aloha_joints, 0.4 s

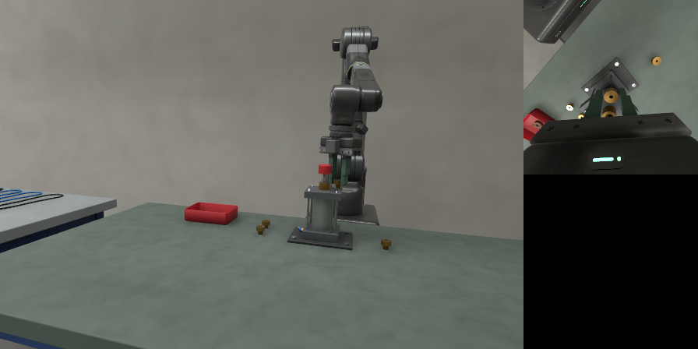R joints -10 10 109 0 61 -135, 381 -10 165, -1 0 -100, 57 82 0, 30. Torso joints 446. Base. Camera 1301 32 300, -95 -28 -14, -28 96 3
[-0.173, 0.177, 1.906, 0.000, 1.063, -2.363, 0.27, 0.446, 0.000, 0.000, 0.000]

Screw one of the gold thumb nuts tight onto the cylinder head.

[-0.174, 0.176, 1.907, -0.002, 1.064, -2.693, 0.00, 0.446, 0.000, 0.000, 0.000]
